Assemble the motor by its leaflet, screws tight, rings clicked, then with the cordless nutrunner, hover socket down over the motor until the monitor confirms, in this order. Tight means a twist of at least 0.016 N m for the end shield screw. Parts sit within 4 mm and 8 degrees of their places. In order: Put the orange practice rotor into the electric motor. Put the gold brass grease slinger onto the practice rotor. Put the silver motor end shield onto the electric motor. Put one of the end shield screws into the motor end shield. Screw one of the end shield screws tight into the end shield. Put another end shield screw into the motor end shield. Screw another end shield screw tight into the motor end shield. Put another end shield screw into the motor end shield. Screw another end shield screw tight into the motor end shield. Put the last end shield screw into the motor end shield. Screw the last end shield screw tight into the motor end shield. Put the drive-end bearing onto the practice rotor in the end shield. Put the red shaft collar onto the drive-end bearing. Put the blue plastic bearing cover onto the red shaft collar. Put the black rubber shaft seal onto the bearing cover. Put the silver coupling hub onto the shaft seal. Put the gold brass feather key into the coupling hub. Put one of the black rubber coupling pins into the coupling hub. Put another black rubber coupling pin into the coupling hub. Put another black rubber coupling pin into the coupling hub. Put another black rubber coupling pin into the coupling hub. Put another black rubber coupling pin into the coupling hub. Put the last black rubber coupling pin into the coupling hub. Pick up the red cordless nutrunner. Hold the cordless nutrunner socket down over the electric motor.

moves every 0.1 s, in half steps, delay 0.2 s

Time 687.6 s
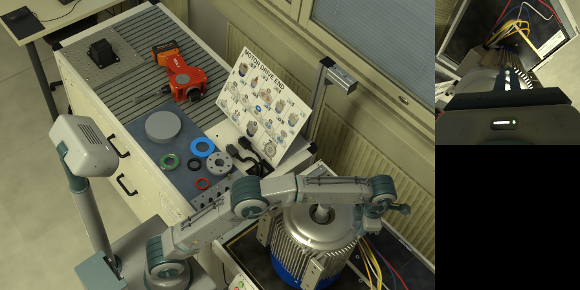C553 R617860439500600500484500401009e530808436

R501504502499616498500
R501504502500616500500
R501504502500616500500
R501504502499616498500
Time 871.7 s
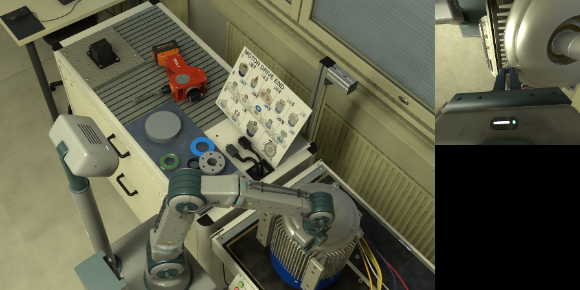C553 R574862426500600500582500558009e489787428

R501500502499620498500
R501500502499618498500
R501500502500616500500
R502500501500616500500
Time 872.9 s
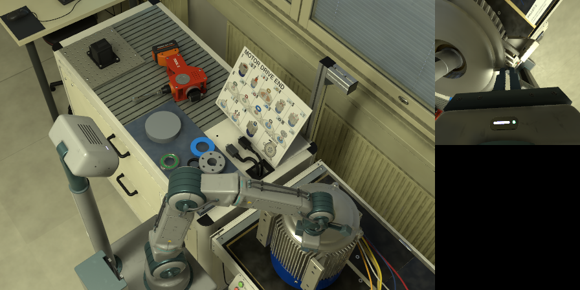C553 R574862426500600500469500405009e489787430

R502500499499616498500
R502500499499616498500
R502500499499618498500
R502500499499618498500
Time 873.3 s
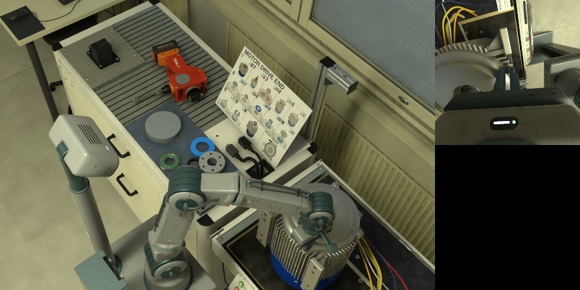C553 R574862426500600500409500459009e489787430

R502500499499616498500
R502500499499616498500e498498494
R500500500499616498500
R500500500499610498500
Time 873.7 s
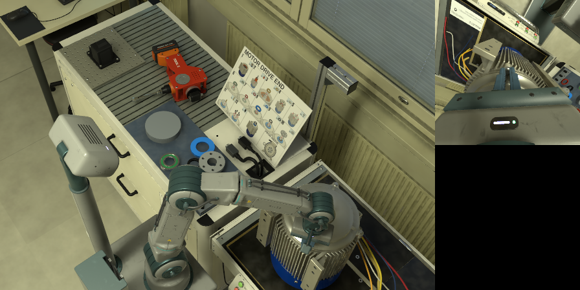C553 R574862426500600500409500540009e489787431

R500500500500570500500
R500500500500528500500
hold
hold
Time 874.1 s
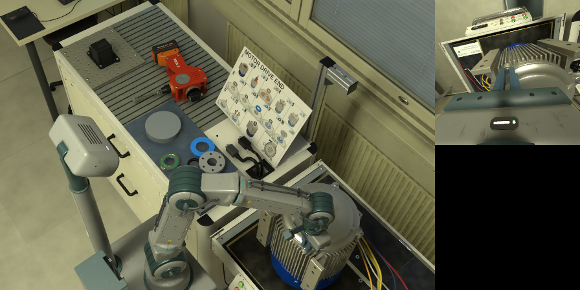C553 R574862426500600500449499586009e489787430

R500500500500454500510
R500500500500408500507
R500500500500384500500
R500500500500384500500
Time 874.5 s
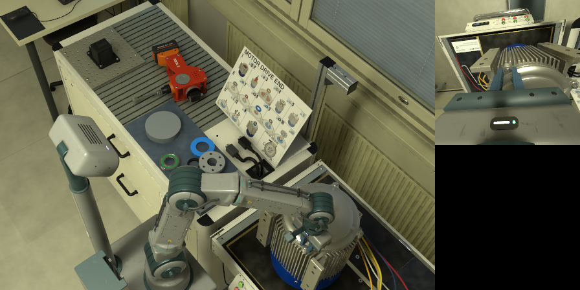C553 R575862426500600500433500574018e489787430

R500500500500384500500
R500500500500384500500
R500500500500382500500
R500500500499382502500
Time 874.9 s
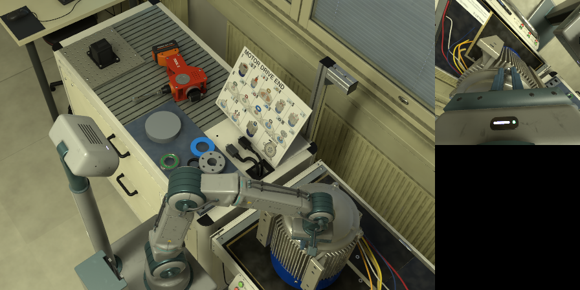C553 R574862426500600500400500500016e489787429

R501500502499384502500
R501500502501384502500
R498502501500382500500
R498500501500382500500
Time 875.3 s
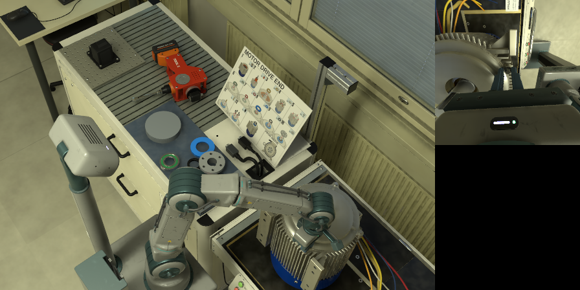C553 R575862426500600500433500426016e489787429

R499500502501384502500
R501500502501384502500
R502502499500384500500
R499500498500384500500
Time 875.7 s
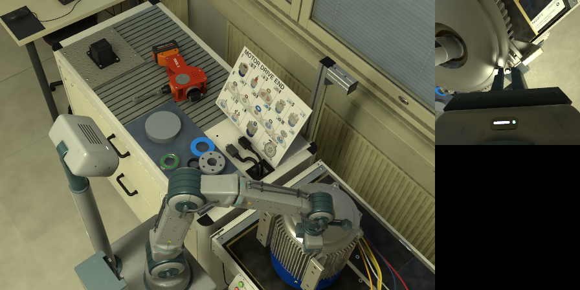C553 R574862426500600500510500401016e489787429

R499500498500382500500
R500500500498382501500
R500500500498384501500
R500500500500384500500
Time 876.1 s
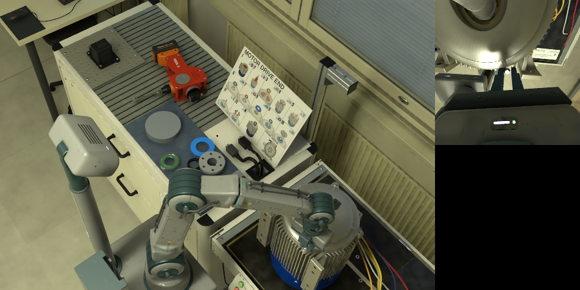C553 R574862426500600501581500441016e489787428

R500500500501384502500
R500500500501384502500
R501500502500384500500
R499500502500398500484
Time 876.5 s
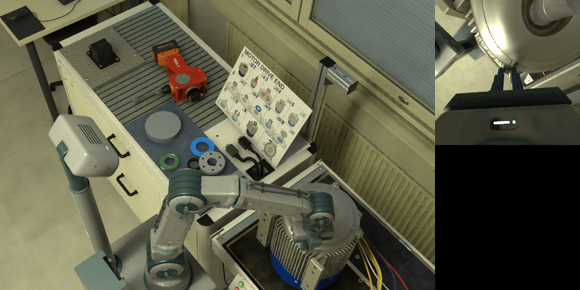C553 R575862426500600500598500520016e489787428

R499502502500474500500
R499502502500560500500
R501502502500608500500
R501502502500618500500
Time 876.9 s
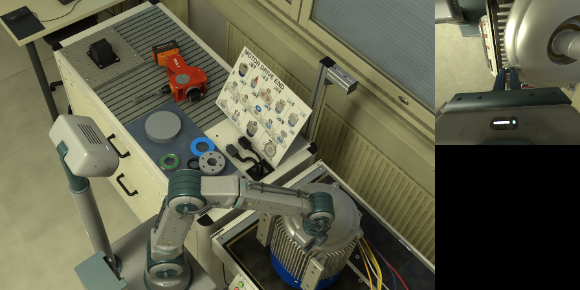C553 R575862426500600500581500558010e489787427

R501502502500620500500
R501502502502620499500
R502500501501620498500
R502500501499618498500
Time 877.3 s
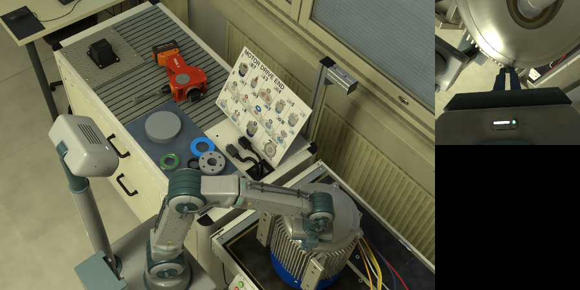C553 R574862426500600500598500480009e489787428

R502500501500618500500
R502500501500620500500
R504500501499620498500
R504500501499620498500
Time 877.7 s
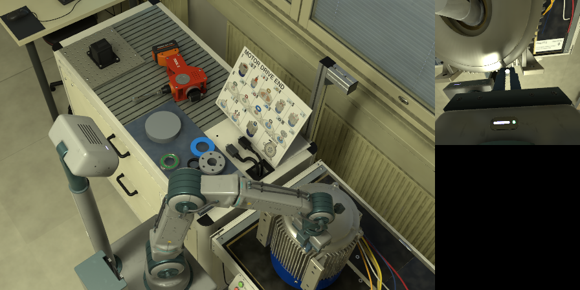C553 R574862426499600500551501414009e489787428

R504500501499618498500
R504500501499618498500
R504500501499620498500
R504500499499620498500
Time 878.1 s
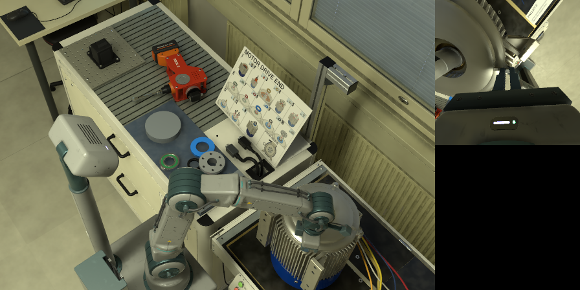C553 R574862426499600500470500405009e489787429

R504500499499620498500
R504500499499620498500
R504500499499620498500
R501500498498618499500
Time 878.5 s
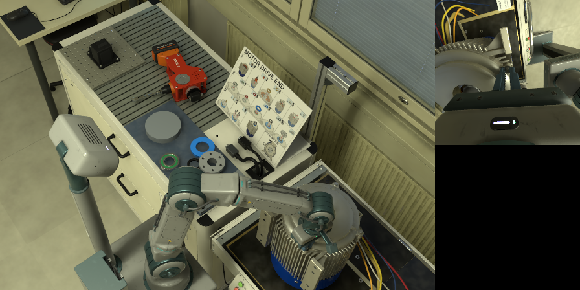C553 R574862426500600501409500459009e489787429

R501500498498618499500
R501500498499618498500
R501500498499618498500
R499500498499610498500
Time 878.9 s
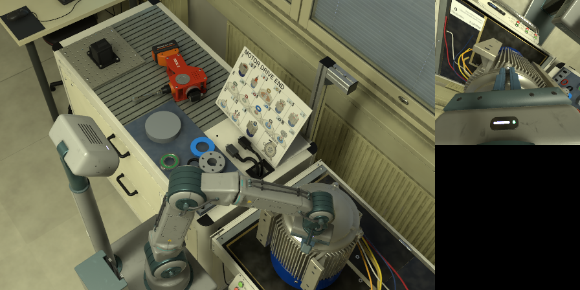C553 R574862426500600500408500540009e489787430

R499500498500572500500
R498500499500528500500
hold
hold
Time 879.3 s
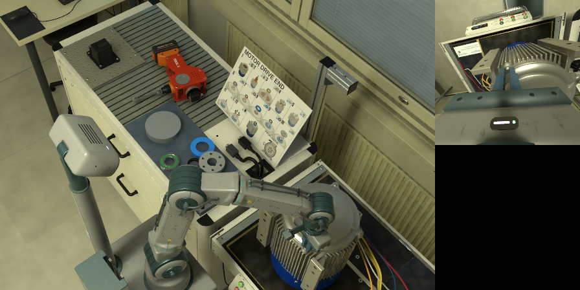C553 R575862426500600501450500587009e489787430

R498500499500454500510
R498500499498406501507
R500498500498384501500
R502500501501384502500
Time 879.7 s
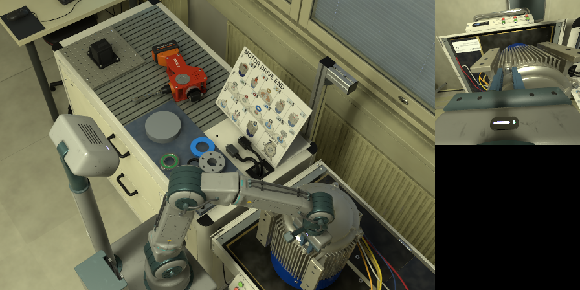C553 R574862426500600500433500575019e489787430

R501500502501384502500
R500500500501384502500
R499500498500384500500
R500500500500382500500
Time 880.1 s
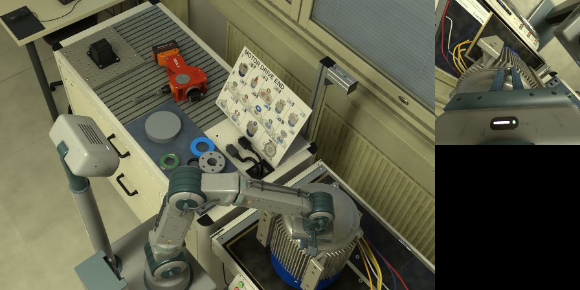C553 R575862426500600500400500501016e489787430

R499502502501382502500
R499502502501384502500
R500500500501384502500
R500500500500384500500
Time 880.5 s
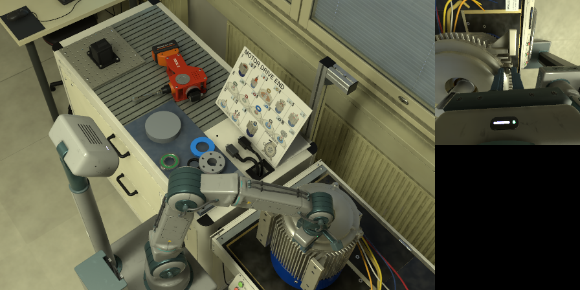C553 R574862426500600500433500426016e488787429

R501500502500384500500
R499502502500384500500
R500502500499384502500
R500500500499384502500
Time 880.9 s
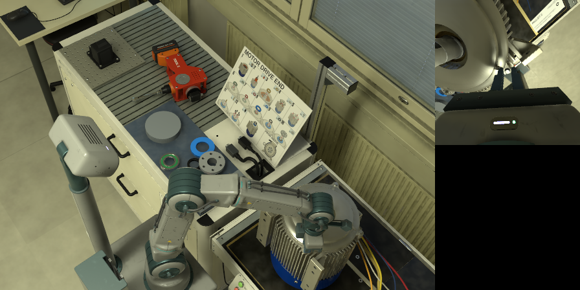C553 R575862426500600501509501400016e488787429

R500500500500384500500
R500500500500382500500
R499500498500382500500
R500500500500384500500
